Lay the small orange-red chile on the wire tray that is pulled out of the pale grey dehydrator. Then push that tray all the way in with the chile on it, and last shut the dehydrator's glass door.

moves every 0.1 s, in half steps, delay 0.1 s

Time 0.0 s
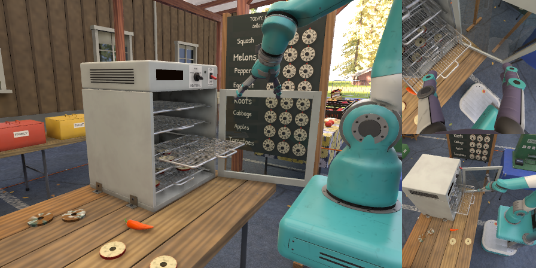C512 R542512443495575566598492516106t500437622i510562623m490562623e597449371

hold
R500504500
R500514500e500514500
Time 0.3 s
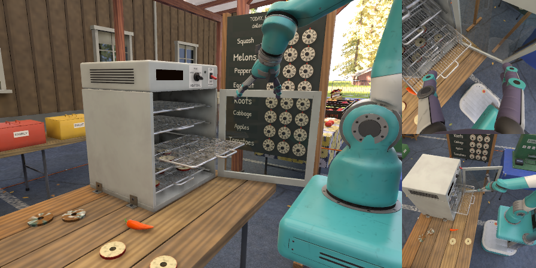C512 R542512443495575566598492516106t500437622i510562623m490562623e597449371

R500526500e500528500
R500538500e500540500
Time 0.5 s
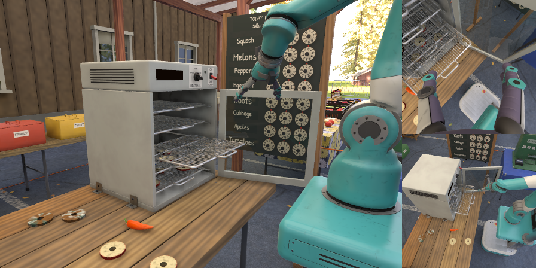C512 R542515443495575566598492516106t500437622i510562623m490562623e597452371

R500548500e498542502
R500554500e498544502
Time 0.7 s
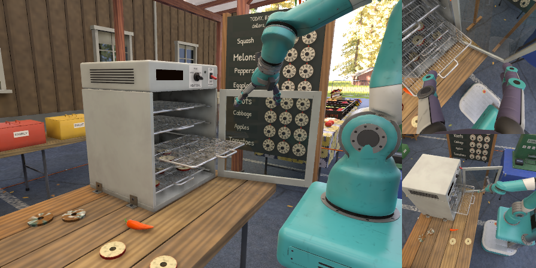C512 R542520443495575566598492516106t500437622i510562623m490562623e597457371

R500550500e498544502
R500546500e500544500
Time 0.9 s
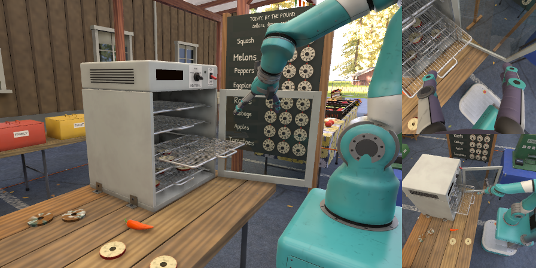C512 R542525443495575566598492516106t500437622i510562623m490562623e596461372

R500542500e500544500
R500542500e500544500
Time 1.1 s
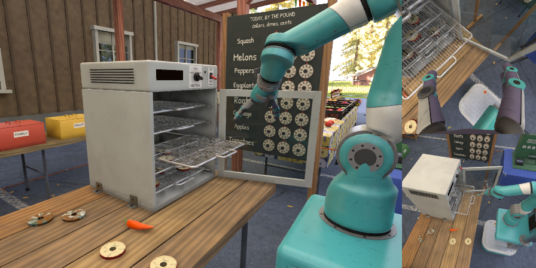C512 R542530443495575566598492516106t500437622i510562623m490562623e596466372

R500542500e500544500
R500542500e500544500
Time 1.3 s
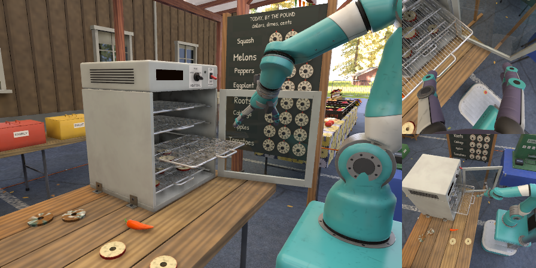C512 R542534443495575566598492516106t500437622i510562623m490562623e596470372

R500542500e500544500
R500542500e500542500
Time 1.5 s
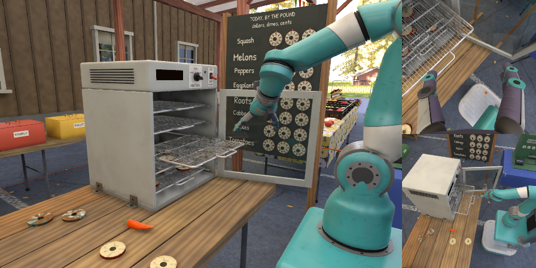C512 R542539443495575566598492516106t500437622i510562623m490562623e597475372

R500542500e500542500
R500542500e500542500
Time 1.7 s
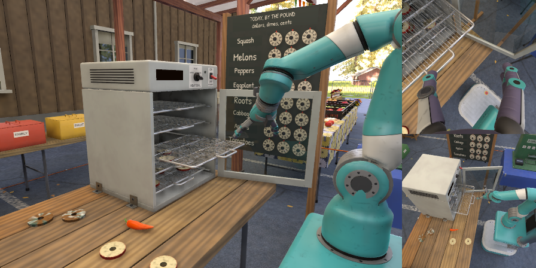C512 R542543443495575566598492516106t500437622i510562623m490562623e597479372

R500536500e502542498
R500528500e504542499
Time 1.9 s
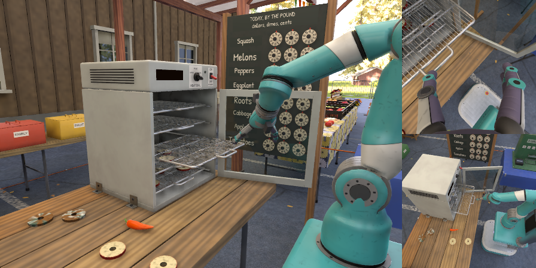C512 R542547443495575566598492516106t500437622i510562623m490562623e597484371

Re502526498
R500504502
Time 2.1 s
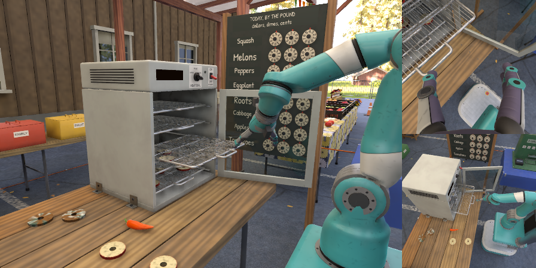C512 R542549443495575566598492516106t500437622i510562623m490562623e597487371

hold
R500502500
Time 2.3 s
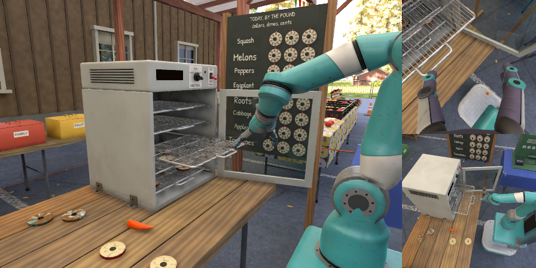C512 R542549443495575566598492516106t500437622i510562623m490562623e597487371

hold
Rt500501500i500499500m500499500
R495502489500496500500t500510500i500490500m500490500
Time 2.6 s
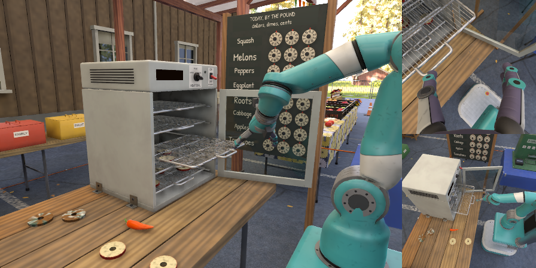C512 R542549443495575566598492516106t500437622i510562623m490562623e597487371

R486506472498490500500t500512500i500488500m500488500
R468514451496484497500t500511499i500489499m500489499
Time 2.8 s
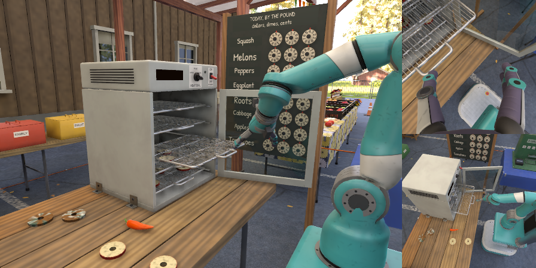C512 R541549441494575566598492518099t500443623i510556624m490556624e598487371

R452524435494478497500t500508499i500490499m500490499
R437534431493474495500t500506500i500489500m500489500
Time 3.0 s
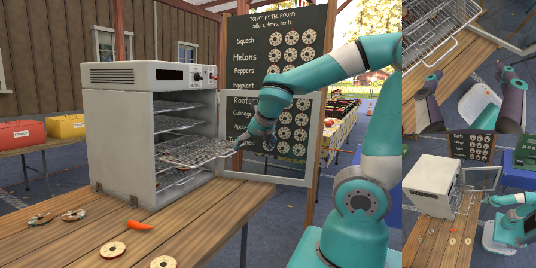C512 R537551436491576564597491525085t500449622i510549623m490549623e599487373

R428542434493472495500t500506500i500488500m500488500
R421548441493474495500t500506500i500488500m500488500
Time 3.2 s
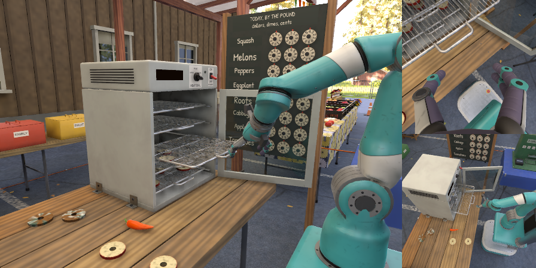C512 R530555428486578561594490534075t500453622i510543623m490543623e595486376

R419552445492474497500t500507500i500488500m500488500
R418556449492476497500t500508500i500495500m500495500
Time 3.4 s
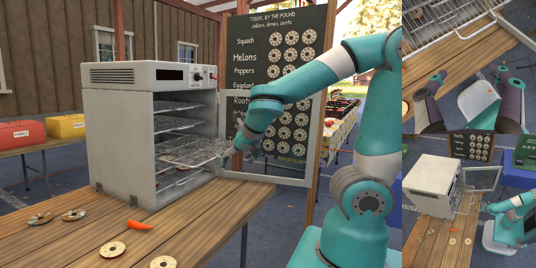C512 R522560422482579558590489542064t500457622i510535623m490535623e588486378

R418558451495476495500t500508500i500495500m500495500
R418556453495476495500t500509500
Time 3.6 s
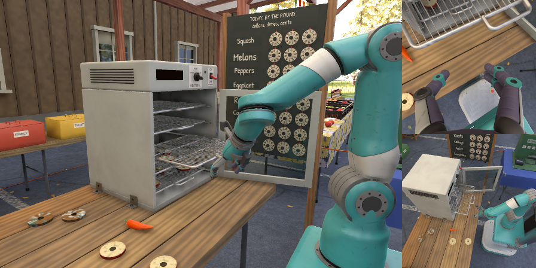C512 R513566417479581555586489550056t500461622i510531623m490531623e579486379

R416556452494476497500t500498500i500498500m500498500
R413552458496476497500t500509499i500491499m500491499
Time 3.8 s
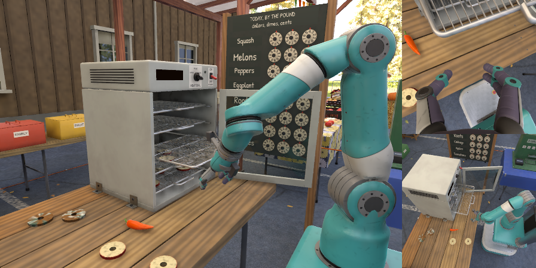C512 R505571412476582552581487557049t500466622i510530623m490530623e570487379

R406548467496474497500t500504500i500499500m500499500
R399540482496472499500t500511498i500494499m500494499
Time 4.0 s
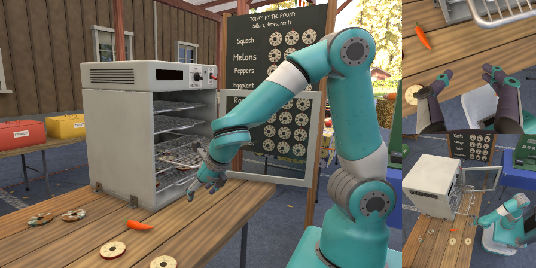C512 R495577407473583549576487564043t500468622i510526623m490526623e560490379

R395532498496472499500t500501500i500504500m500504500
R400528511496472499500t500499500
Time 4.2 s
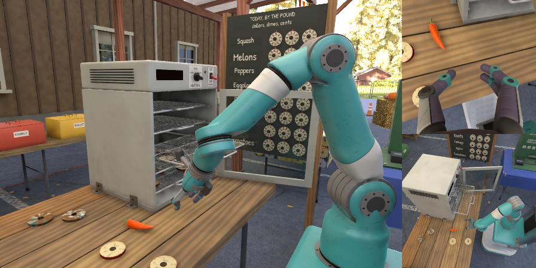C512 R485581406469584545569487571038t500473621i510525623m490525623e552493380

R407530520498474500500
R426528522500480500500
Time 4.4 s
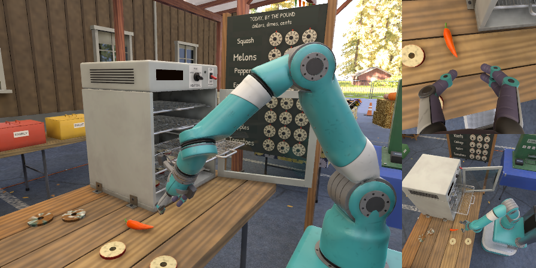C512 R475584407466585541562487577042t500471622i510528623m490528623e545497381

R449524517500486500500
R474514511500492500500
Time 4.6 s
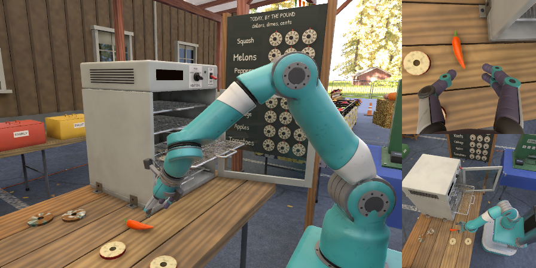C512 R468587409464585539557487581044t500471622i510529623m490529623e541501383

hold
R498500502
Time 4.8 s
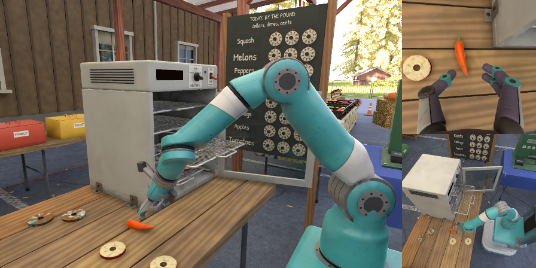C512 R466588410463585538555487582044t500471622i510529623m490529623e540501383

R500500502
hold
hold
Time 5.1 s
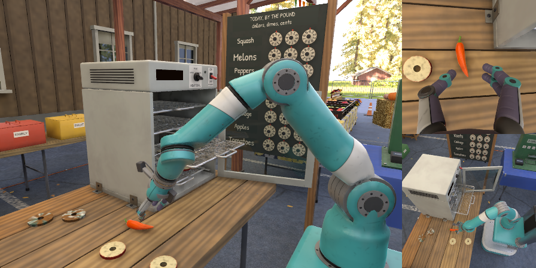C512 R465588410463585538555487582044t500471622i510529623m490529623e540501383

R488510502500494500500t500505500i500495500m500495500
R475520505500488498500
